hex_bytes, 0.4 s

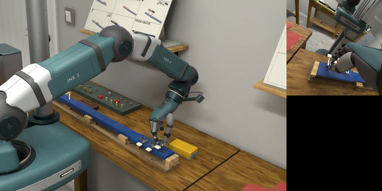R 93 586 995, 7 98 -20, -89 -3 -46, 4, tips 15 34 125, 16 61 125, 6 45 63. Base. Camera 1547, 2 39 92, 100 -5 0

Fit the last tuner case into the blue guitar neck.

79081482E7D37B875FFFF800800800800800800800800800800800800
